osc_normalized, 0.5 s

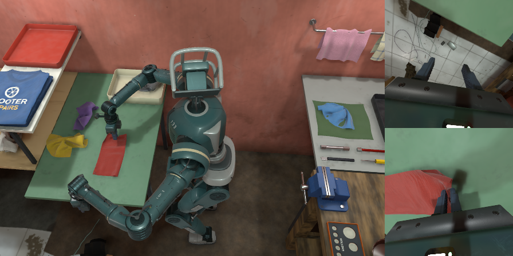R 490 -120 814, 0 14 -99, 4 -99 -14, 9. L 457 361 942, 0 0 -100, -98 -18 0, 66. Base. Camera -42 918 2274, 6 -61 -79, -100 -8 -1

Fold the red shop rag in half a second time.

[0.001, 0.021, 0.002, 0.016, 0.013, 0.003, 0.89, 0.000, 0.000, 0.000, 0.000, 0.000, 0.000, -0.20, 0.000, 0.000, 0.000]
